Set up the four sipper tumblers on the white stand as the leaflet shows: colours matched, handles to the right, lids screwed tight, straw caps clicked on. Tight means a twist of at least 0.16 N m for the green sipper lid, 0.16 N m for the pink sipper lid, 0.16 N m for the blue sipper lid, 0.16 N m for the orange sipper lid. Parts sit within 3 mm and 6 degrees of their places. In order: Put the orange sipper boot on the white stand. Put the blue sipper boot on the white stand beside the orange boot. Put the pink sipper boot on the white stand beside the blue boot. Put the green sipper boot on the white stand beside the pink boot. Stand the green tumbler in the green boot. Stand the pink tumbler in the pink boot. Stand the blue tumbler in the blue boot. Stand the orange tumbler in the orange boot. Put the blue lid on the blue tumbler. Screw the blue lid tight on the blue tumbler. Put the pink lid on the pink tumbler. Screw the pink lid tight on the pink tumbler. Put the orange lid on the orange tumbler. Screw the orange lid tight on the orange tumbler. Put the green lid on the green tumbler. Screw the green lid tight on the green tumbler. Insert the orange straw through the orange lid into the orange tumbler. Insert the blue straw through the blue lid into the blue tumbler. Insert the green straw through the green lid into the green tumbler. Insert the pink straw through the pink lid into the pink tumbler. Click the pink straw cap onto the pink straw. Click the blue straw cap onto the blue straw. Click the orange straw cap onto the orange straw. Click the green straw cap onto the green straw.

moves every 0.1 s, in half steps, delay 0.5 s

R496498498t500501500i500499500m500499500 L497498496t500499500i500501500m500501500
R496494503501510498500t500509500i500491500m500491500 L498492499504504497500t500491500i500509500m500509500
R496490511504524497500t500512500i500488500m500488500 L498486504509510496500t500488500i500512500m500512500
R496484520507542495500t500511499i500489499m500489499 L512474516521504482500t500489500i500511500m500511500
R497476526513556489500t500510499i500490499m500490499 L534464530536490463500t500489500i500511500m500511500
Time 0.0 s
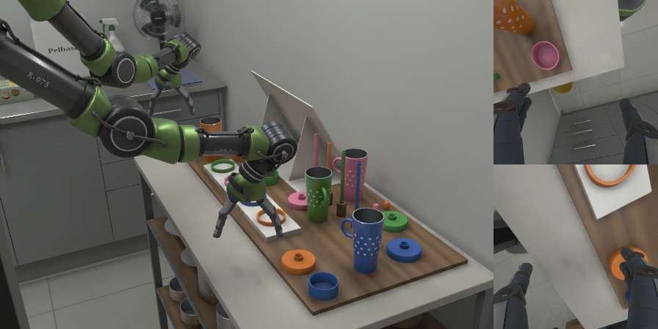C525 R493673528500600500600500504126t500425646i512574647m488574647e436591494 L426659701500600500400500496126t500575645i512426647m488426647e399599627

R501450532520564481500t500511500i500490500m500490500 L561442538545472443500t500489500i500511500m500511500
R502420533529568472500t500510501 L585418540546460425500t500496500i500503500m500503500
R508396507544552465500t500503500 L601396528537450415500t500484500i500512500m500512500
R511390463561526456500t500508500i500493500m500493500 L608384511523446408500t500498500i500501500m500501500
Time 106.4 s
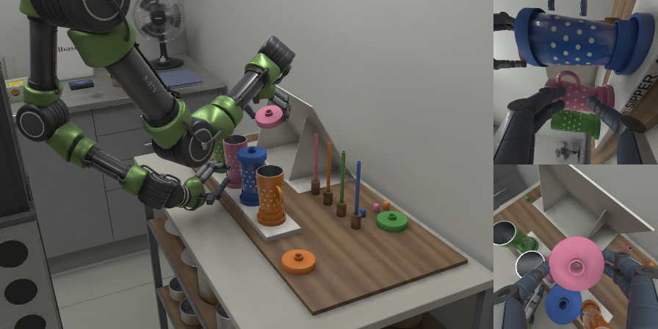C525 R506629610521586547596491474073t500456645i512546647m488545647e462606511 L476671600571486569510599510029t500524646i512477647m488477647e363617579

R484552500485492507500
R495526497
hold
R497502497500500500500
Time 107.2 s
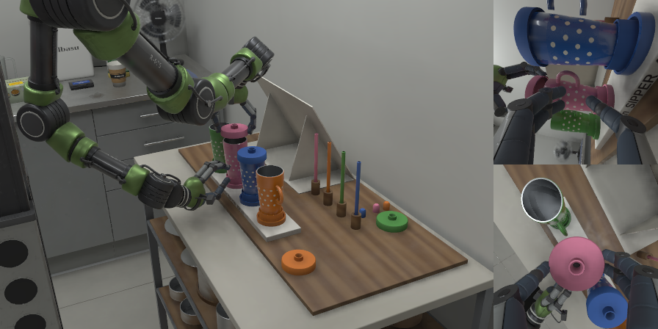C525 R484644619500598517600500498073t500456645i512546647m488545647e462592532 L476672600571486569510599510029t500524646i512477647m488477647e363617579

R499524493 L541498515
R501524494 L548498517
R499520496 L541498515
R497516497 L529498510
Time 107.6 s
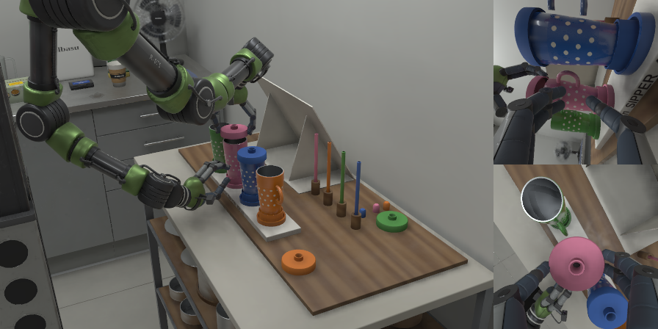C525 R483644619500598517600500498073t500456645i512546647m488545647e462592532 L476671600571486569510599510029t500524646i512477647m488477647e363617579

L515498506
hold
R497502497
Li500499500
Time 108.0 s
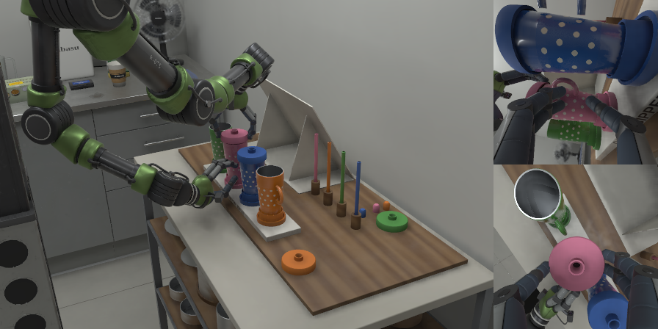C525 R484648619500598517600500498073t500456645i512546647m488545647e462592532 L482671603571486569510599510029t500524646i512477647m488477647e367618577

hold
hold
hold
hold
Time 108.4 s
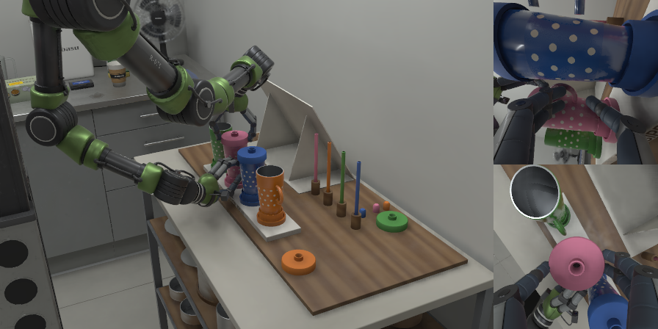C525 R484649619500598518600500498073t500456645i512546647m488545647e462593532 L485671605571486569510599510029t500524646i512478647m488477647e370618575

L499498496
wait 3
R497502497500546500500
R496502498500590500500
R495502497500626500500
R493502498500638500500
R493504498501642502500
R494504499501644502500
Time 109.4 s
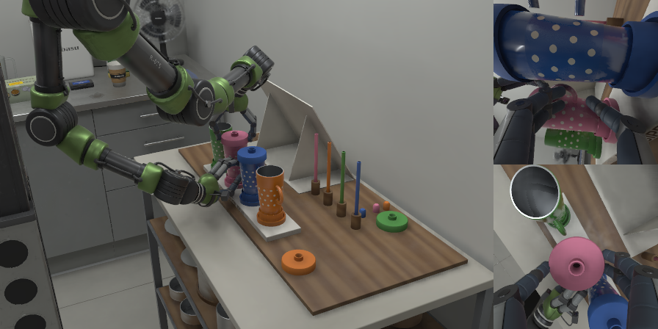C525 R484649619500598518600500498073t500456645i512546647m488545647e462592532 L485671604571486569510599510030t500524646i512477647m488477647e370618575

R496504501503644500500
R496502501502636499500t500511500i500491500m500491500
R496502501503596497500t500504500i500497500m500497500
R497500500502554499500t500499500i500501500m500501500
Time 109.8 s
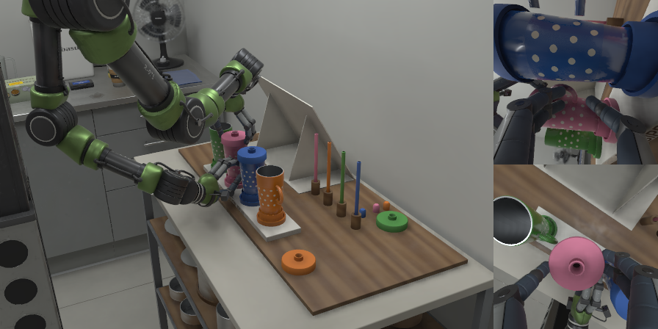C525 R484650619510599513582499443073t500456645i512546647m488545647e456601523 L485671604571486569510599510030t500524646i512477647m488477647e370618575

Rt500498500i500502500m500502500
R499500496500500500500t500497500i500503500m500503500
R499500496500456500500t500496500i500504500m500504500
R501500494500412500500t500493500i500507500m500506500
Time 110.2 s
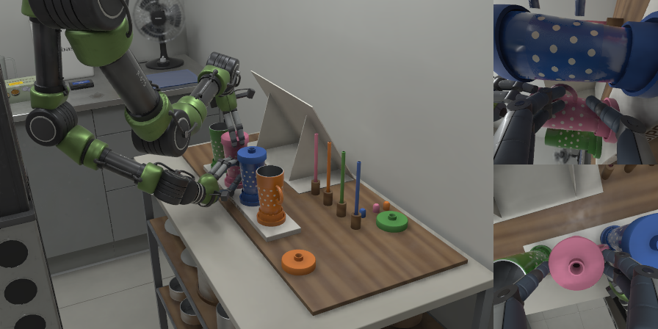C525 R484650619516599502515499401073t500455645i512546647m488545647e449605520 L485671604571486569510599510030t500524646i512477646m488477647e370618575

R501500494502378499500i500504500
R501498494503364500500
R502496496503358500500t500499500m500501500
R502496499503358503500
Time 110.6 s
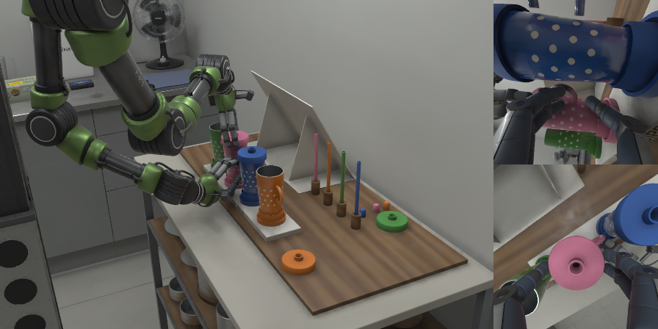C525 R483650620517599499493500400078t500452645i512548647m488547647e447605521 L485671604571486569510599510030t500524646i512477647m488477647e370618575

R502494499503358503500
R502496499501364504500t500505500i500496500m500496500
R500496497501402504500t500506500
R497496497500446503500t500506500i500495500m500495500
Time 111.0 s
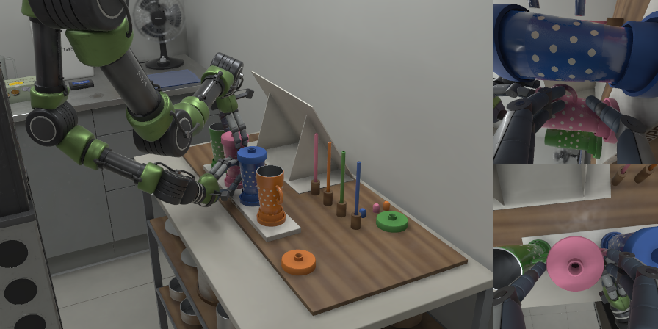C525 R483651619516599507549498413090t500446645i512553647m488553647e451605520 L485671604571486569510599510030t500524646i512477647m488477647e370618575

Rt500506500i500495500m500495500
Rt500506500i500495500m500495500
R499498496t500505500i500495500m500495500
R499498496500508500500t500503500i500498500m500498500
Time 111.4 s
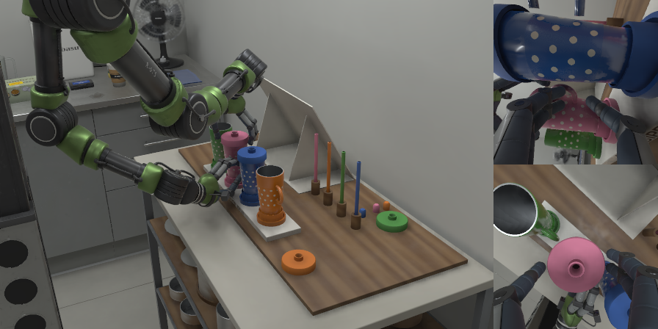C525 R484651619505598517597499475088t500447645i512552647m488552647e460597528 L485671604571486569510599510030t500524646i512477647m488477647e370618575

R499500498500546500500t500508500i500495500m500494500
R499500498500590500500t500513499i500491500m500490500
R496500498500622500500t500514499i500489500m500489500
R495498497500636500500t500515498i500488499m500488499
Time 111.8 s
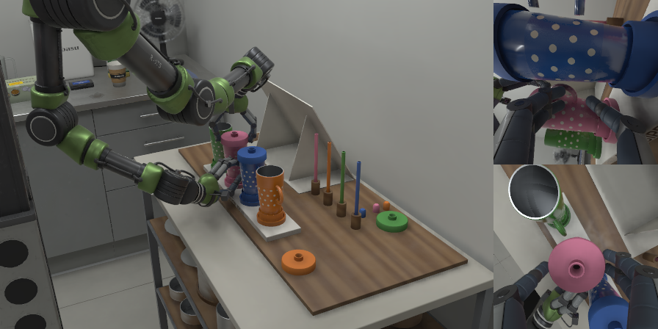C525 R483650619500598517600500499076t500454645i512547647m488547647e462592532 L485671604571486569510599510030t500524646i512477647m488477647e370618576

R495500497502640499500
R494500499502642499500t500514499
R496500501502642499500
R497498503503636497500
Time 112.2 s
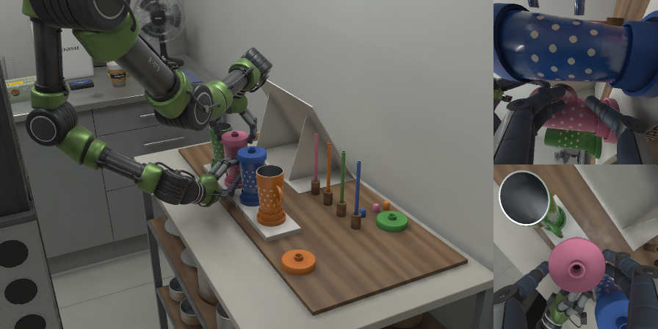C525 R484651619504599516597500478074t500455645i512546647m488547647e460596529 L485671604571486569510599510030t500524646i512477647m488477647e370618575

R497498503503598497500 Li500501500
R498498501503554497500
hold
hold
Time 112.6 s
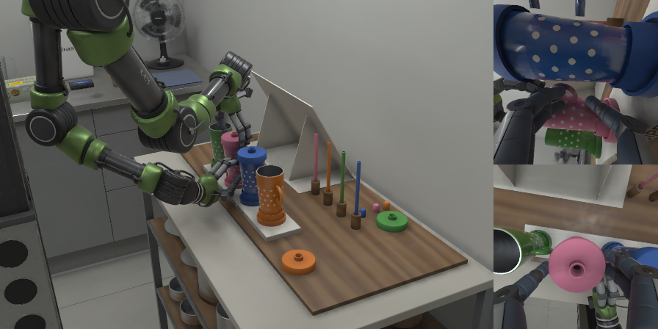C525 R484651619514599508553499415073t500456645i512546647m488546647e452604520 L485671604571486569510599510030t500524646i512477646m488477647e370618575

hold
hold
Rt500507500i500494500m500494500
R497496497t500501500i500500501m500500501
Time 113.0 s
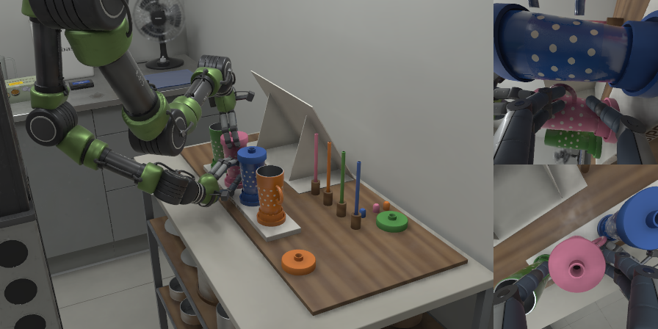C525 R483651620517599499495500400073t500456645i512546646m488546647e448605521 L485671604571486569510599510030t500524646i512477646m488477647e370618575

Rt500499500i500502500m500502500
R499496496500492500500t500497500i500502500m500502500
R499498496500456500500t500496500i500503500m500503500 Li500499500
R499498493500412500500t500492500i500507500m500506500
R499500493500378500500i500505500m500504500
R501498494503364500500
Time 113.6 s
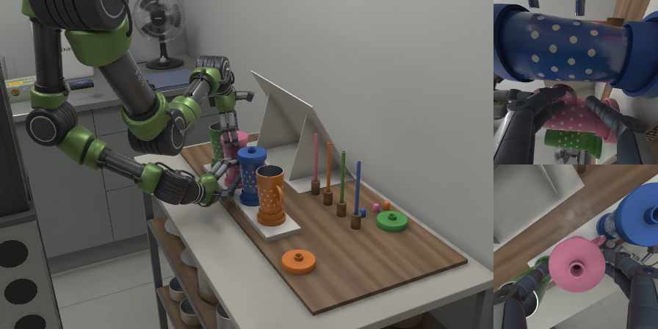C525 R483650620517599498492500400076t500455645i512547647m488548647e447605521 L485671604571486569510599510029t500524646i512478646m488477647e370618575

R502496496503358503500
R502496499503358503500
R502494499503358503500
R502496499503364503500t500505501i500497500m500497500
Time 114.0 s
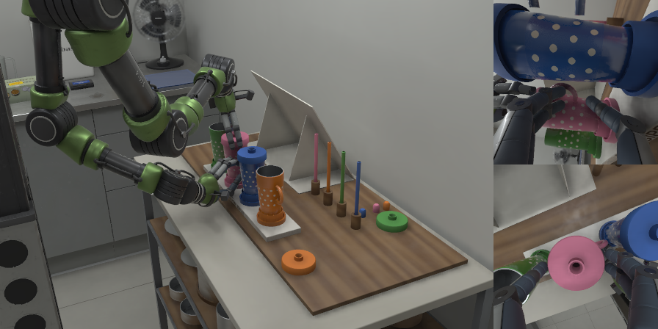C525 R483651619517598502522499402087t500448645i512552647m488552647e448605520 L485671604571486569510599510030t500524646i512477647m488477647e370618575

R500496497501402504500t500506501i500496500m500496500
R497498497t500505500i500496500m500496500
R496498495498480501500t500504500i500496500m500496500
Rt500504500i500496500m500496500
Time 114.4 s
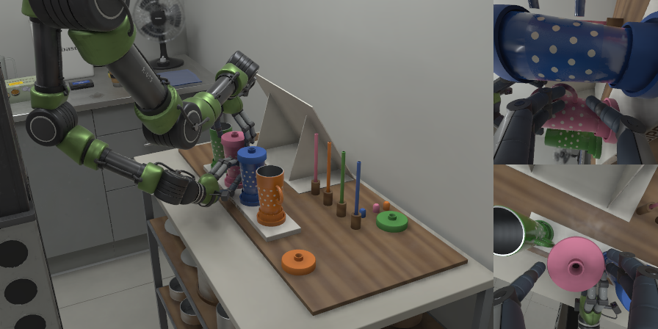C525 R484651619510598514585499448090t500446645i512553647m488553647e455602523 L485671604571486569510599510030t500524646i512477647m488477647e370618575

Rt500505500i500495500m500496500
R497498497500508500500i500495500m500501500
R499500498500546500500t500500499i500499500m500500499
R499500498500590500500t500505500i500496500m500495500
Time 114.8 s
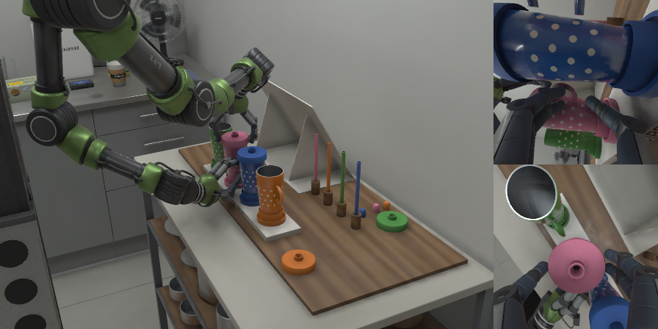C525 R484651619500598518600500497081t500451646i512550647m488549647e462593531 L485671604571486569510599510030t500524646i512477647m488477647e370618575

R496500498500622500500t500511499i500492500m500491500
R495498497500636500500t500514499i500489500m500489500 Li500501500
R493498498502640499500
R494498499503642500500t500515499i500488499m500488500
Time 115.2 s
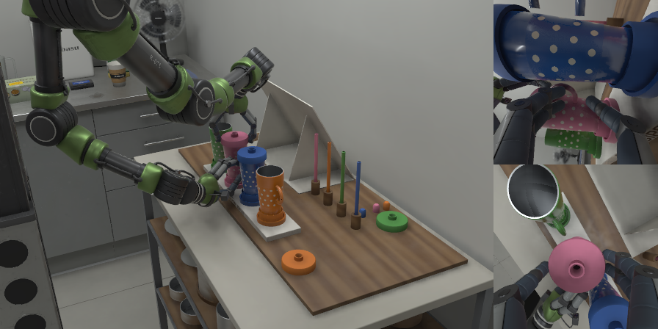C525 R484651619501598517600500496076t500454646i512547647m488548647e462592532 L485671604571486569510599510030t500524646i512477647m488477647e370618575

R496498501503642497500
R497498503503636497500
R498498504503598497500
hold
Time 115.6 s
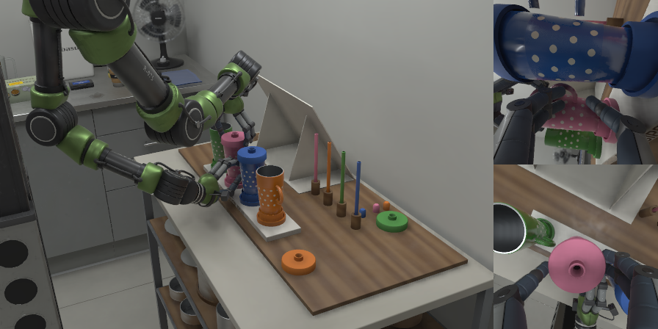C525 R484651619511599512576499435074t500455645i512546647m488547647e456601524 L485671604571486569510599510030t500524646i512477646m488477647e370618576

hold
hold
hold
hold
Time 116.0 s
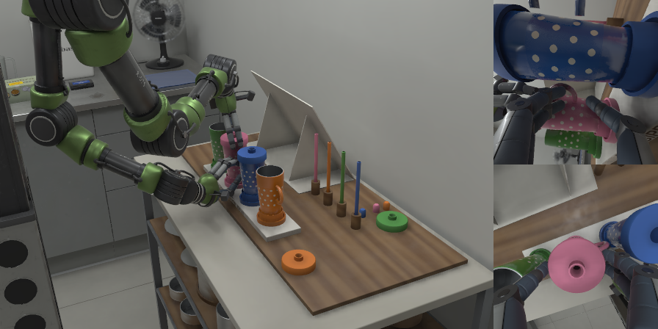C525 R483651619516599500507499400073t500455645i512545647m488546647e449605520 L485671604571486569510599510029t500524646i512477646m488477647e370618575

Rt500507500i500494500m500494500
R499496496t500501500i500499500m500500501
Rt500499500i500502500m500502500
R499496496500494500500t500497500i500503500m500503500
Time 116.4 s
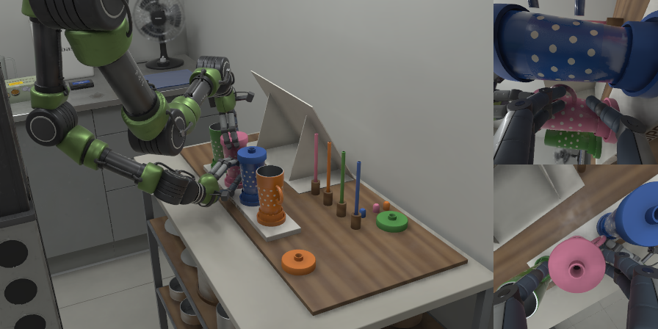C525 R484651620517599499492500400073t500455645i512545647m488546647e447605521 L485671604571486569510599510029t500524646i512477646m488477647e370618575

R499498496500456500500t500496500i500503500m500503500
R498498494500412500500t500492500i500506500m500506500
R499498493500378500500i500504500m500503500
R501496494503364500500t500496500i500503500
R502496496503358503500
R502498499503358503500
R502496499503358503500
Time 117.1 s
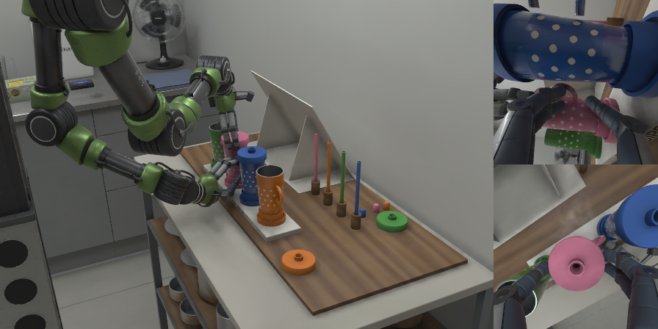C525 R483651620517598499499500400080t500452645i512549647m488550647e448605520 L485671604571486569510599510029t500524646i512477646m488477647e370618575

R500496497501364504500t500505500i500497500m500498499
R497496497501402504500i500496500m500497499
R497496497500446503500t500505500i500496500m500496500
R497498497t500505500i500496500m500495500
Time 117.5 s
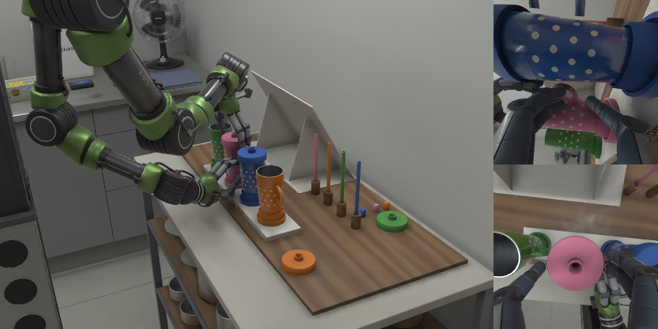C525 R484651619514598510565498424090t500446645i512553647m488553647e453604521 L485671604571486569510599510029t500524646i512477646m488477647e370618575

R499498496t500505500i500496500m500495500
Rt500505500i500496500m500495500
R499498496500508500500t500501500i500495500m500500501
R499500498500546500500t500503500i500498500m500498500
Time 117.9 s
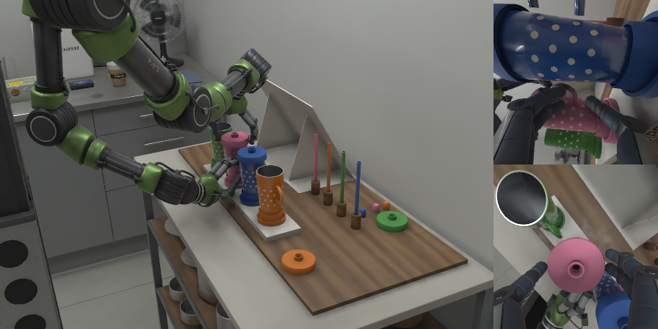C525 R484651619502598518599500490084t500449645i512551647m488551647e461594530 L485671604571486569510599510029t500524646i512477646m488477647e370618575

R496500498500588500500t500509500i500495500m500493500
R496500498500622500500t500514499i500491499m500489499
R495498497500636500500t500514499i500490500m500488500
R495498497500642500500t500515498i500489499m500487499 Li500499500
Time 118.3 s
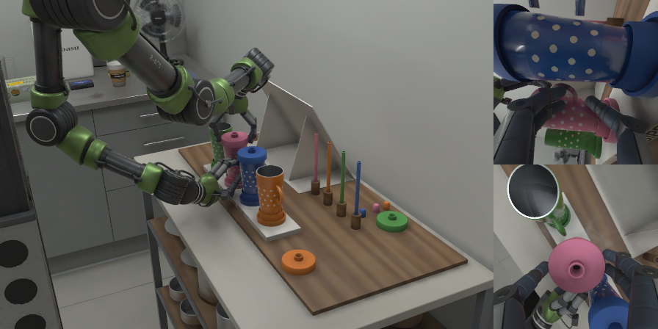C525 R484651619500598518600500499076t500454645i512547647m488547647e462592532 L485671604571486569510599510029t500524646i512477646m488477647e370618576

R494498499502642499500
R496500501502642499500
R497498503503634497500t500514499
R497498503503598497500
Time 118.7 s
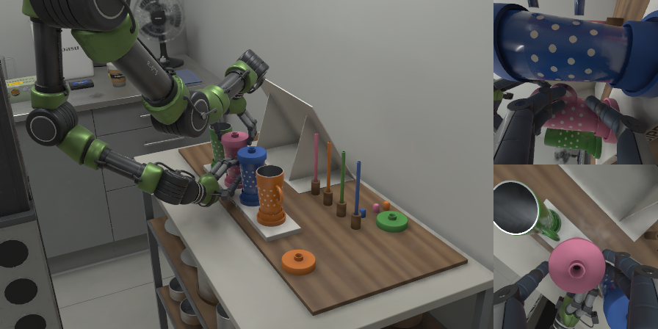C525 R484651619507599515592500461074t500455645i512546647m488547647e458599526 L485671604571486569510599510029t500524646i512477646m488477647e370618576

R497498503503554497500 Li500500501
hold
hold
R500498497502502499500
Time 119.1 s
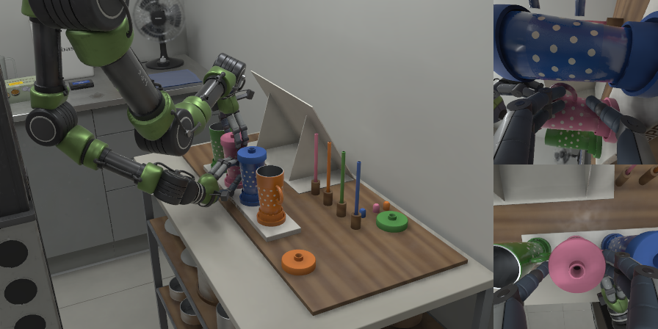C525 R484651619516599504535498406073t500456645i512545647m488546647e451605520 L485671604571486569510599510030t500524646i512477646m488477647e370618575

hold
hold
Rt500507500i500495500m500494500
R497496497t500501500i500500501m500500501
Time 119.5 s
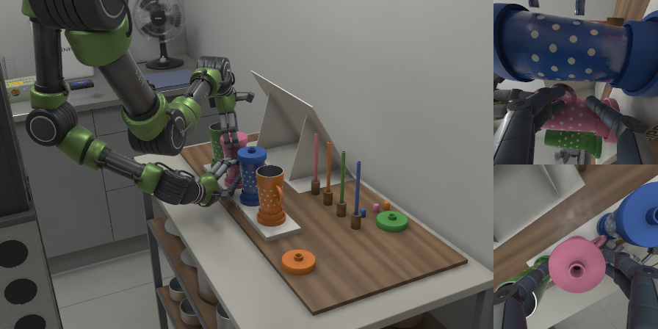C525 R483651620517599498493500400073t500456645i512545646m488546647e447605521 L485671604571486569510599510030t500524646i512477647m488477647e370618575

Rt500499500i500502500m500501500
R497496497500492500500t500497500i500502500m500502500
R499498496500454500500t500496500i500503500m500503500 Li500500499
R499498493500412500500t500491500i500507500m500507500
R501498492500378500500t500493500i500506500m500504500
R501498494501364502500t500496500i500503499
R502496496501358502500
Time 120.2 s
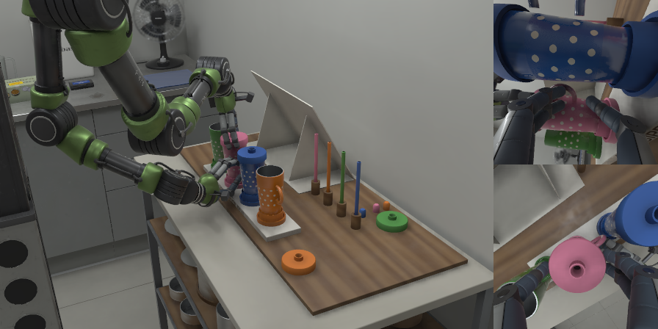C525 R483651620517599499492500400076t500454645i512547647m488548647e447605520 L485671604571486569510599510030t500524646i512477647m488477647e370618575

R502496499503358503500i500499500
R502496499503358503500
R502496499503366503500t500505500i500495500m500497499
R497496497501402504500t500506500i500494500m500496499
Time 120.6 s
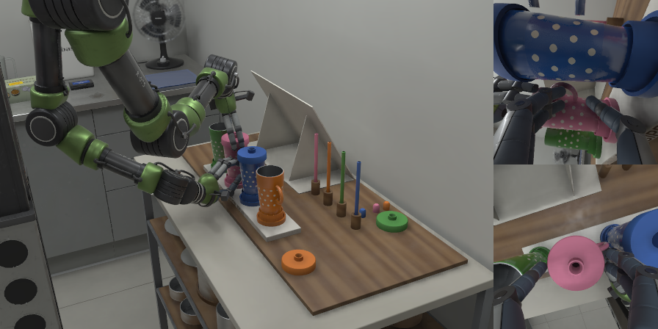C525 R483651619517598504531499405089t500447645i512553647m488553647e450605519 L485671604571486569510599510030t500524646i512477646m488477647e370618575

R497496497500446503500t500506500m500495500
R496498495t500506500i500494500m500494500
Rt500506500i500495500m500494500
Rt500506500i500495500m500495500
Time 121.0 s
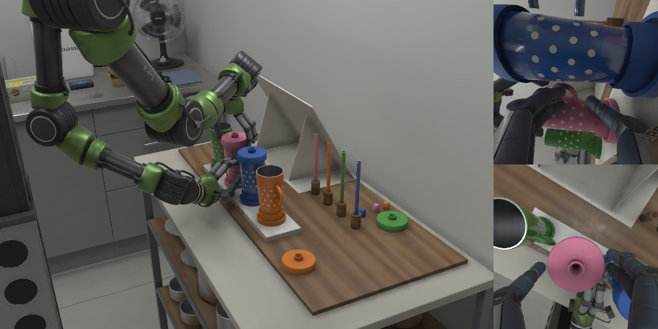C525 R484651619509598515590499457090t500446645i512553646m488553647e458600525 L485671604571486569510599510030t500524646i512477646m488477647e370618575

R499498496500508500500t500504500i500497500m500497500
R499500498500546500500t500509500i500493500m500493500
R497500500500588500500t500514499i500489500m500489500
R496500498500622500500t500514499m500488500
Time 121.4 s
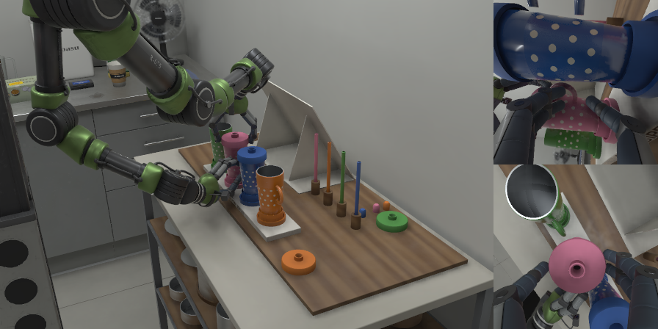C525 R484651619500598518600500498078t500453645i512547646m488548646e462593532 L485671604571486569510599510030t500524646i512477646m488477647e370618576

R495498497500636500500t500515499i500488500m500487500
R495500497501642502500 Li500500501
R494500499503642500500i500488499
R496500501502642499500
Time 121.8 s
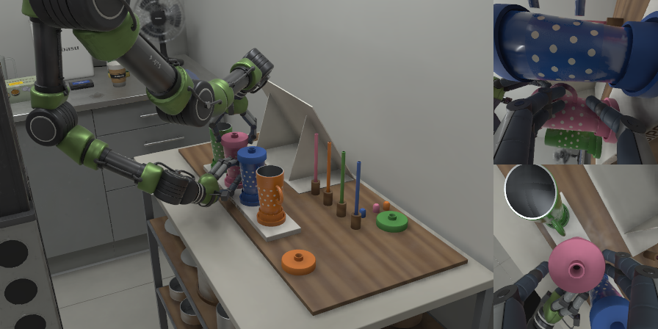C525 R484651619502598517600500492075t500454645i512546646m488547646e462594531 L485671604571486569510599510030t500524646i512477646m488477647e370618575

R495500504503634497500
R497500503503598497500
hold
R499498498
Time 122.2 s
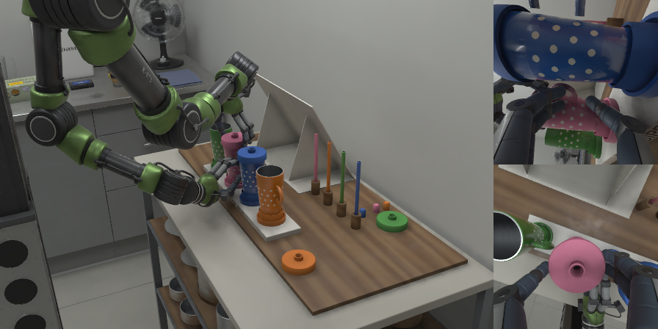C525 R484651619512599510569499428073t500455645i512545647m488546647e454603522 L485671604571486569510599510029t500524646i512477646m488477647e370618576

hold
hold
hold
Rt500507500i500494500m500494500
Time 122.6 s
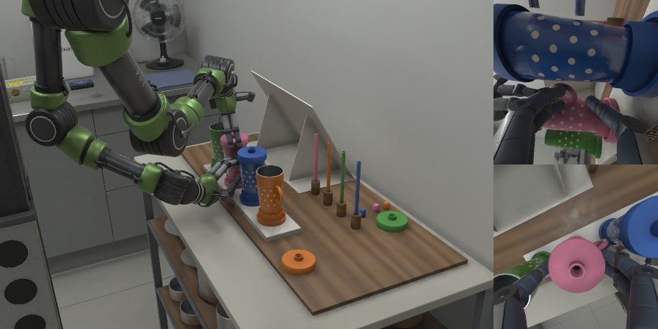C525 R484651620516599500501499400073t500455645i512545647m488546647e448605520 L485671604571486569510599510030t500524646i512477647m488477647e370618575

Rt500501500i500500501m500500501 Li500500499
Rt500499500i500502500m500502500
R499498496500494500500t500497500i500502500m500502500
R499498496500456500500t500496500i500503500m500503500
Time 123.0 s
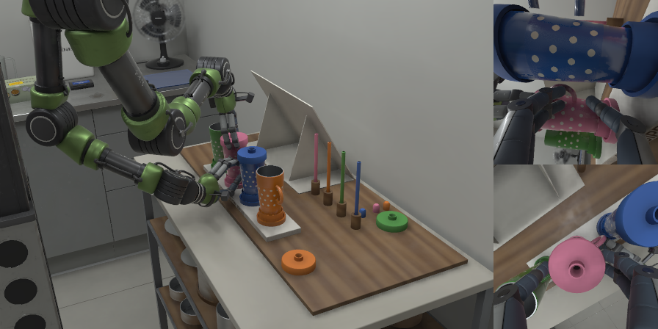C525 R484651620517599499492500400073t500455645i512545646m488546647e447605521 L485671604571486569510599510030t500524646i512477647m488477647e370618575

R499498493500412500500t500492500i500506500m500506500
R499498493500378500500m500504500
R501496494503364500500t500496500
R500496497503358503500
R502496499503358503500
R502496499503356503500
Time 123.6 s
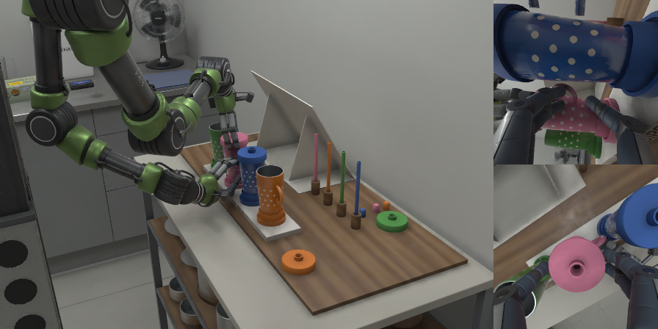C525 R483651619517598499499499400079t500452645i512548647m488549647e448605520 L485671604571486569510599510029t500524646i512477646m488477647e370618575

R502496499503364503500t500505500i500496500m500497500
R500496497501402504500
Rt500505500i500496500m500496500
R496498495t500505500i500495500m500496500
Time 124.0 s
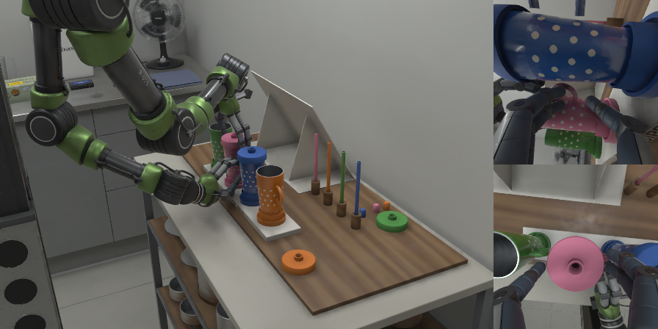C525 R484652619514598510565498424090t500446645i512553647m488553647e453604521 L485671604571486569510599510030t500524646i512477646m488477647e370618575

Rt500505500m500496500
Rt500505500i500495500m500496500
Rt500500501i500500499m500501500
Rt500505500i500496500m500497500
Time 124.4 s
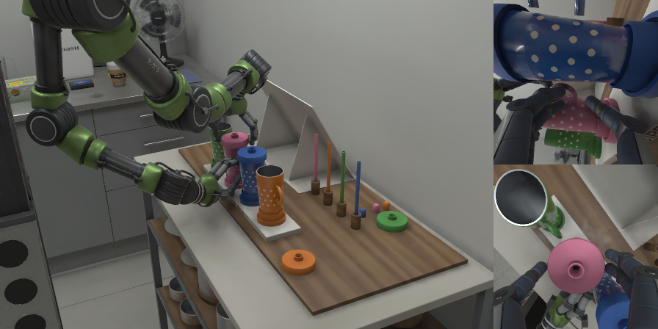C525 R484652619502598518599499490084t500449645i512550647m488551647e461594530 L485671604571486569510599510030t500524646i512477646m488477647e370618575

R500498497500506500500t500511499i500492500m500493500
R499498498499540498500t500515498i500489500m500489499
R497498497499578498500
R495498497500608500500t500514498i500487499m500487499
